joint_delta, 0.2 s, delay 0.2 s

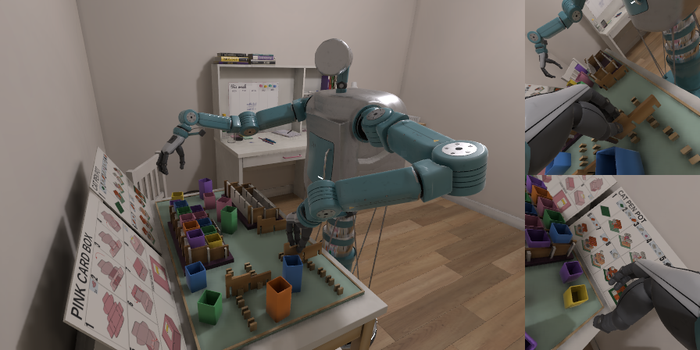R joints 76 19 -43 50 59 -69 -19, 694 -194 161, 0 0 -100, 83 56 0, 63, tips 15 8 124, 24 85 125, 7 85 125. L joints 63 86 -74 110 118 -56 -72, 367 349 97, 0 0 -100, -17 99 0, 1, tips 15 -39 124, 24 -56 125, 7 -55 125. Torso joints 297. Base. Camera 651 943 564, -27 -89 -37, -96 28 2

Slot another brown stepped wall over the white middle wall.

R500500500499500500500499t500500500i500500500m500500500 L616412467600392501746499t501486495i499507497m499507497 B500500500
